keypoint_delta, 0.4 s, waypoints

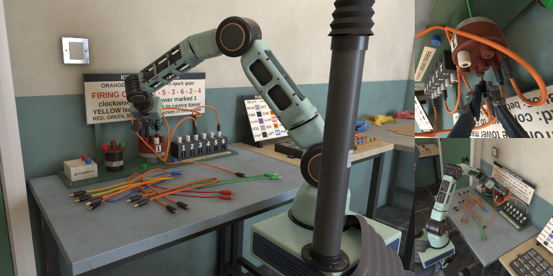R -190 237 1194, 7 55 83, -100 -1 9, 13. Base. Camera 387, 0 23 97, 100 -2 0

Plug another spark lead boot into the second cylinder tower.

R499497503488501499515502497 B500500500
